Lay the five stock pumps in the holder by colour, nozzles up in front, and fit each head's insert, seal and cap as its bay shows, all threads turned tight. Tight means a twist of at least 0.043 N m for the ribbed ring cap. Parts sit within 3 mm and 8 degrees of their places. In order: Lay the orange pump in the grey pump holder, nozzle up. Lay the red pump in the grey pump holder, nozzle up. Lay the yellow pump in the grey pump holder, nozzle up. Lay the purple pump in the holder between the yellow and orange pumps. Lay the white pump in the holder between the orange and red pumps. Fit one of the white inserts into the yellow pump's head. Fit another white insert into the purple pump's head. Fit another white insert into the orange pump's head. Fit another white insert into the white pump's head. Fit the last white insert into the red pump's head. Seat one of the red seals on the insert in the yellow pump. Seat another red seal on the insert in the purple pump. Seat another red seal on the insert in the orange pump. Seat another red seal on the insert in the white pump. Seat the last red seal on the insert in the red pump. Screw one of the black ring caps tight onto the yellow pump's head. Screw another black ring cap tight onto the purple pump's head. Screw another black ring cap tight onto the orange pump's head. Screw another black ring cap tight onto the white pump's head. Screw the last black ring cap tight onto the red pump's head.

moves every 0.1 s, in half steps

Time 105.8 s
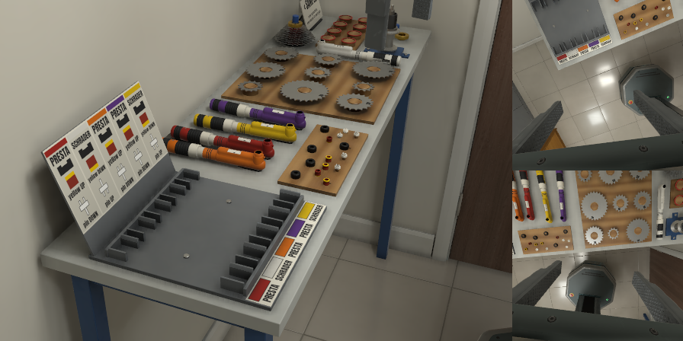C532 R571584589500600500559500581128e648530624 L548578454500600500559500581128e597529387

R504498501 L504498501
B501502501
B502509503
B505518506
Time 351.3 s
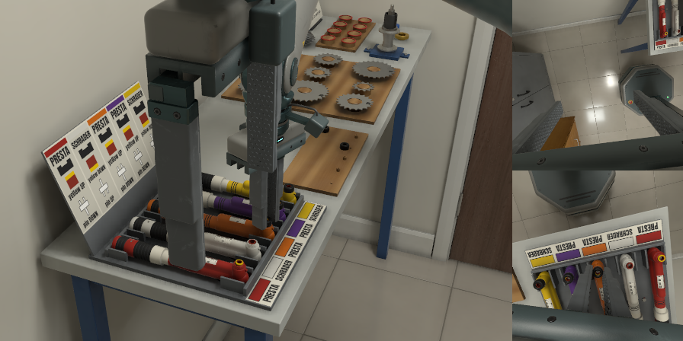C532 R506664467500600500429500430024e538565539 L495578354500600500539500592128e558529300

hold
hold
hold
hold
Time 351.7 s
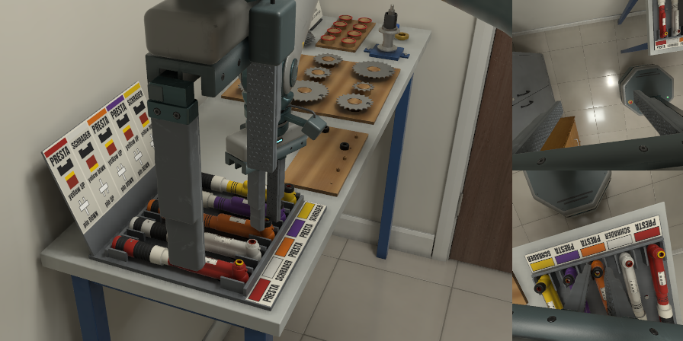C532 R506664467500600500426500432025e538565539 L495578354500600500539500592128e558529300

R504498501500454500500
R504498501500408500500e500508502
R504498501500368500500
R502498500500354500500
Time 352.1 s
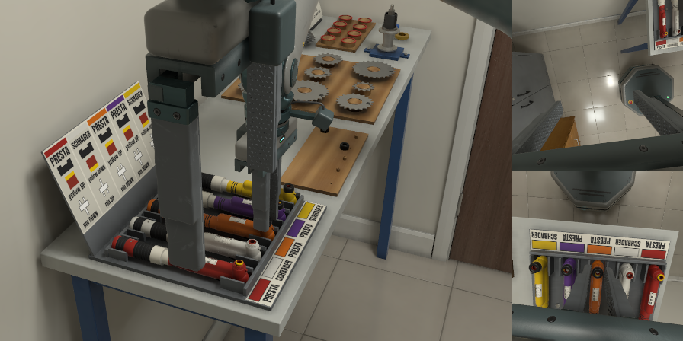C532 R506664467500600500465500406025e538566540 L495578354500600500539500592128e558529300

R502498500500348500500
R502498502500348500500
R502498502500346502500e500516508
R504498503500346502500
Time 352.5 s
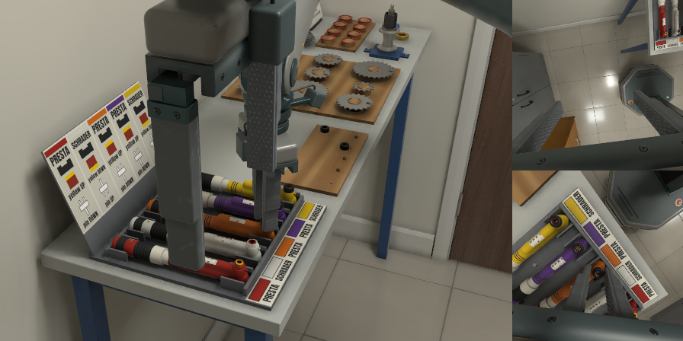C532 R506664467500600500546500411025e538569541 L495578354500600500539500592128e558529300

R504498501500346500500
R504498501500346500500
R502498500500346500500e499516504
R502498502500346500500
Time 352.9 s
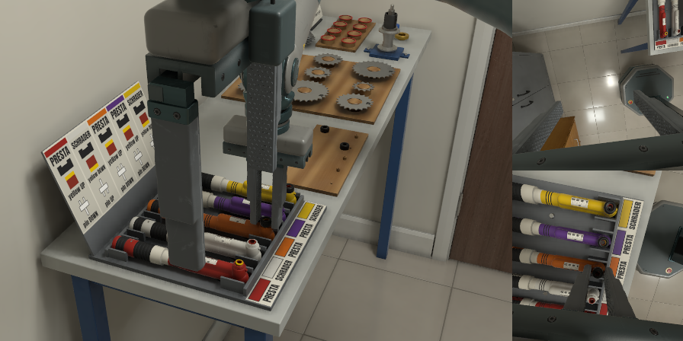C532 R506664467500600500597500475025e538571542 L495578354500600500539500592128e558529300

R502498500500346500500
R502498500500346500500e498512500
R502498500500346500500
R502498502500346500500
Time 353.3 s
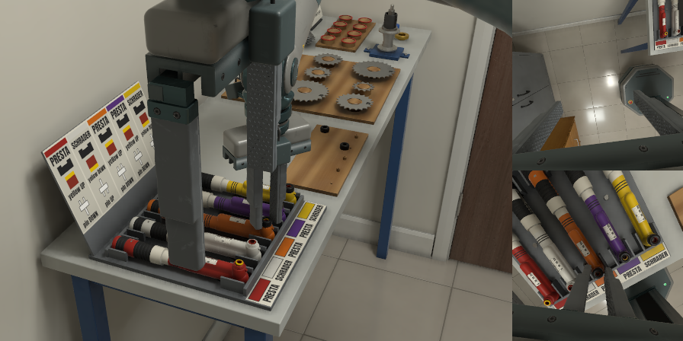C532 R506664467500600500584500555025e538573542 L495578354500600500539500592128e558529300

R502498502500346500500
R504498501500346500500e500510502
R504500501500346500500
R504500501500354500500
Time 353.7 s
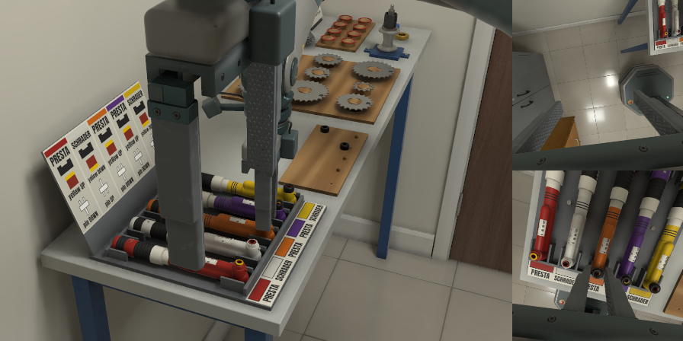C532 R506664467500600500515500599025e538575543 L495578354500600500539500592128e558529300

R502498500500392500500
hold
hold
hold
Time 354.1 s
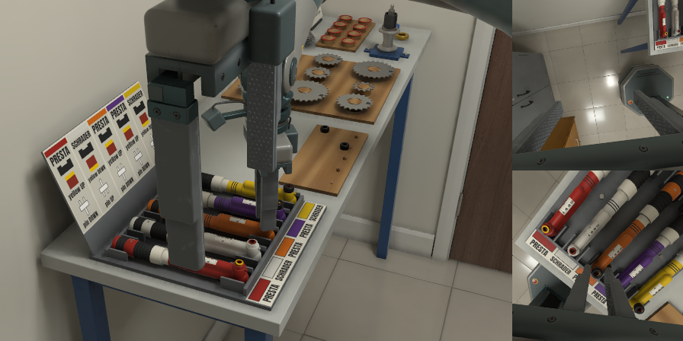C532 R506664467500600500479500598025e538576543 L495578354500600500539500592128e558529300

R502498500500496502500
R504498501500498502494
hold
R502498502500500500494
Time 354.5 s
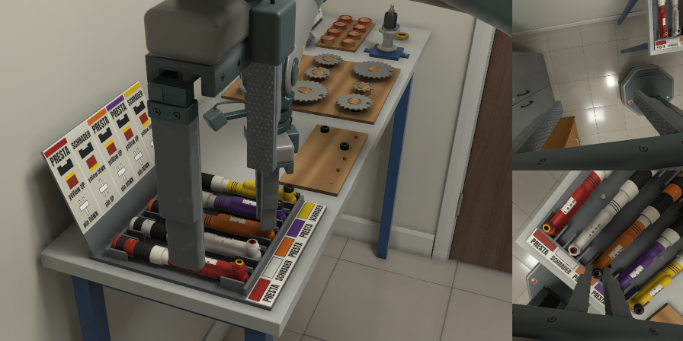C532 R506664467500600500478500598019e538576543 L495578354500600500539500592128e558529300

R502498502
R502498502500508500494
R502498500500548500500e497496493
R502498500500592500500
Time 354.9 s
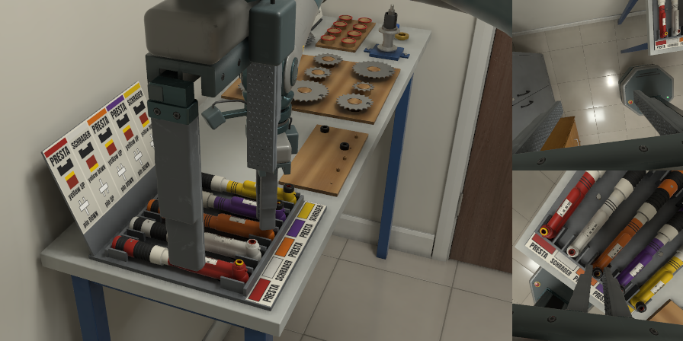C532 R506664467500600500490500599019e538576543 L495578354500600500539500592128e558529300

R502498498500628500500
R504498499500644500500e498488491
R504498499500650500500
R504498501500652500500
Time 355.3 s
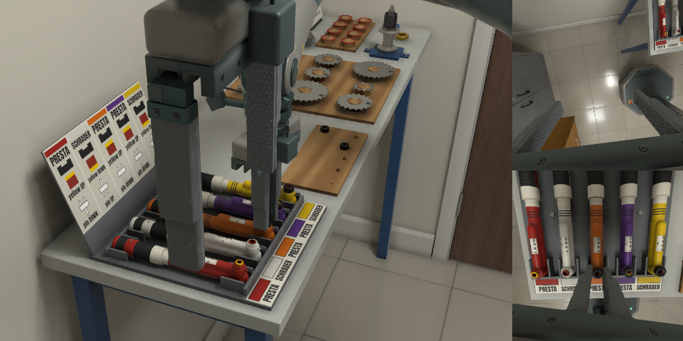C532 R506664467500600500562500579019e538574542 L495578354500600500539500592128e558529300

R504498501500654500500
R502498500500654500500e499492496
R502498500500654500500
R502498500500654502500
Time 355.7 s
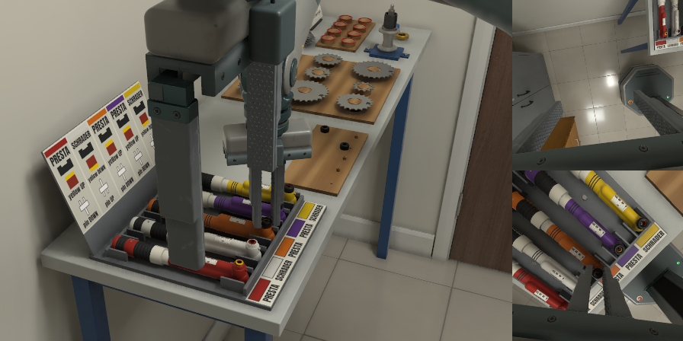C532 R506664466500600500600500507019e537572542 L495578354500600500539500592128e558529300

R502498502500654502500e499488494
R504498503500654502500
R502498502500654500500
R502498500500654500500e498484489
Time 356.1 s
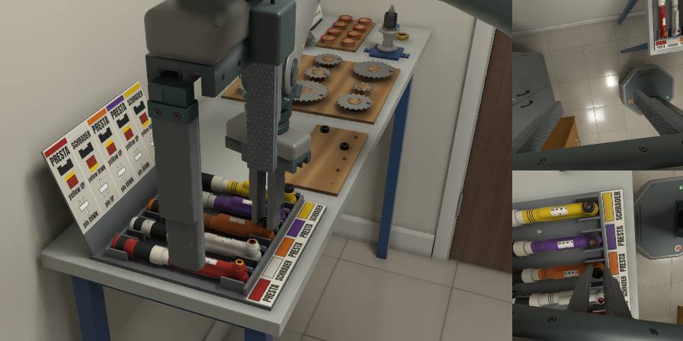C532 R506664467500600500572500431019e538571541 L495578354500600500539500592128e558529300

R502498500500654500500
R502498500500654500500
R502498500500654500500
R504498501500654500500
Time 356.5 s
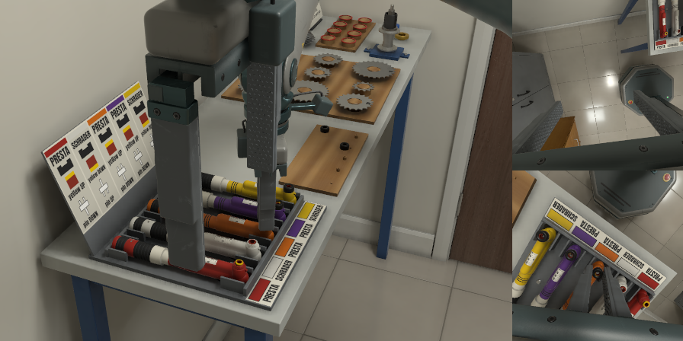C532 R506664466500600500497500400019e538568540 L495578354500600500539500592128e558529300

R504498501500654500500e500478490
R504498501500648500500
R502498500500608500500
R502498500500564500510
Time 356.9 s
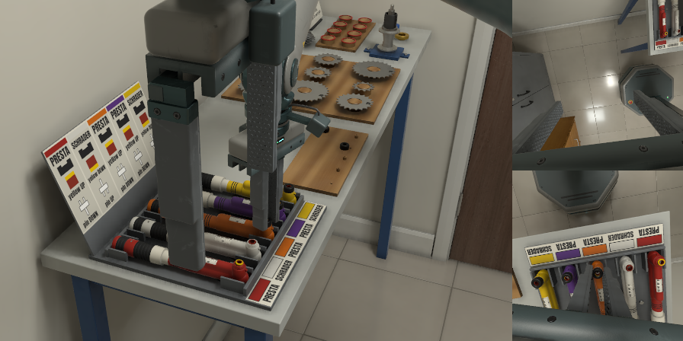C532 R506664466500600500431500427021e538565539 L495578354500600500539500592128e558529300

R502498500500526500506
hold
hold
hold
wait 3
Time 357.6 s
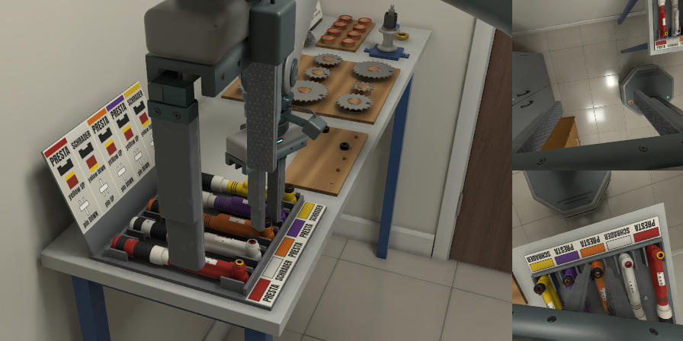C532 R506664466500600500427500432025e538564539 L495578354500600500539500592128e558529300

R502498502500454500500
R502498502500408500500
R504498503500370500500
R504500501500354502500
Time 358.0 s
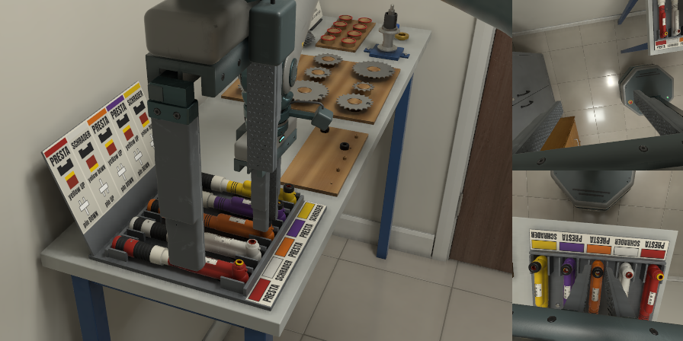C532 R506664467500600500465500406025e538566540 L495578354500600500539500592128e558529300

R504500501500348502500e499518506
R502498500500346502500
R502498500500346500500
R502498500500346500500
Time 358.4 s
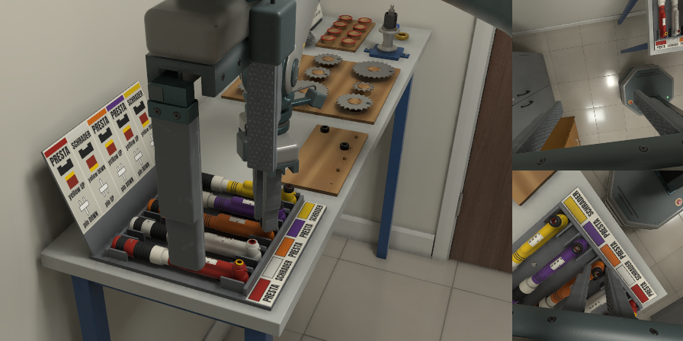C532 R506664466500600500546500411025e538569541 L495578354500600500539500592128e558529300

R504498501500346500500
R502498502500346500500e499516504
R504498503500346500500
R502498502500346500500
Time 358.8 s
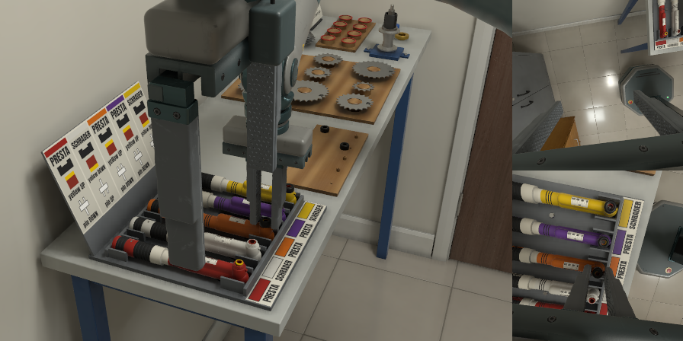C532 R506664467500600500597500475025e538571542 L495578354500600500539500592128e558529300

R502498500500346500500e500510502
R502498500500346500500
R502498500500346502500
R502498500500346502500
